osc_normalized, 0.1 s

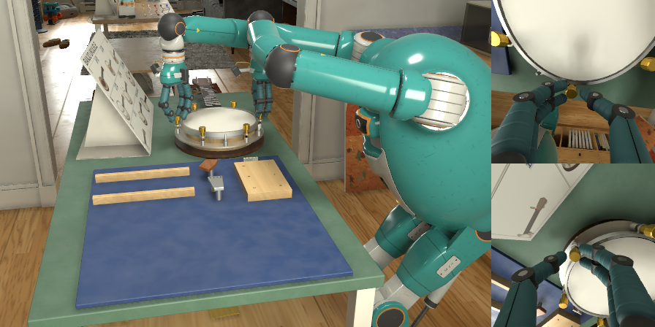R 646 -136 89, 0 0 -100, -66 -76 0, 18, tips 0 -18 145, 12 17 147, -12 17 147. L 413 -160 88, 0 0 -100, 18 -98 -1, 18, tips 0 18 145, 12 -17 147, -12 -17 146. Base. Camera 601 1279 568, -9 -91 -41, -99 10 0

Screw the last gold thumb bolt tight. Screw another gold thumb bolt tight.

[-0.002, 0.000, 0.000, 0.001, 0.000, 0.331, 0.71, 0.000, 0.000, 0.000, 0.000, 0.000, 0.000, 0.000, 0.000, 0.000, 0.002, 0.001, -0.001, 0.000, 0.002, 0.330, 0.71, 0.000, 0.000, 0.000, 0.000, 0.000, 0.000, 0.000, 0.000, 0.000, 0.000, 0.000, 0.000]
